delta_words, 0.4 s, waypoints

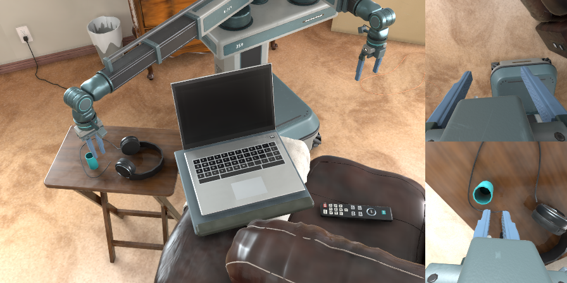R -437 1045 916, 0 100 0, 75 0 66, 18. L 550 1044 1280, 0 100 0, -88 0 -48, 80. Camera 1734, -4 74 67, 100 5 0

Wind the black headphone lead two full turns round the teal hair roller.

R right 14 near 2 cw 48 L right 0
